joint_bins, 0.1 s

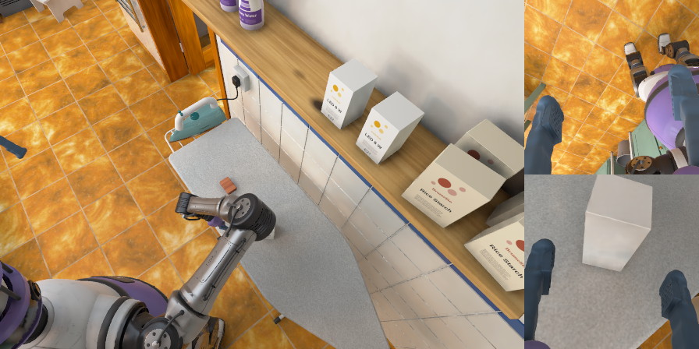R joints 103 30 -133 109 -106 106 167, 428 -347 982, 4 -83 -56, -100 -4 -1, 100. L joints -23 142 53 90 138 -103 41, 409 260 1366, 0 0 -100, 0 -100 0, 100. Torso joints 309. Camera 97 -489 2010, 45 9 -89, 14 -99 -2

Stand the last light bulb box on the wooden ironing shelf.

128 133 125 128 123 125 125 255 128 128 128 128 128 128 128 255 128
